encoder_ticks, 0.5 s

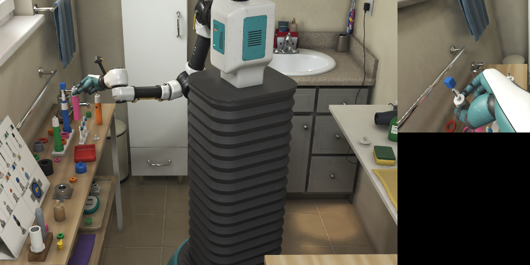R joints 4 14 95 -45 -64 138, 499 -445 221, 84 -22 -50, -26 -97 0, 9, tips 15 30 124, 15 63 125, 7 45 63, -10 43 56, -22 42 51. Torso joints 426. Base. Camera 944 1603 1040, -40 -80 -44, -90 44 0
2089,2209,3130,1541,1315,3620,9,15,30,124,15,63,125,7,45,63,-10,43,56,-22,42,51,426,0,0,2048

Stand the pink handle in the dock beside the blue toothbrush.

2242,2153,2819,1398,1350,3794,0,18,57,113,20,37,114,7,44,63,-10,43,56,-21,41,52,426,0,0,2048
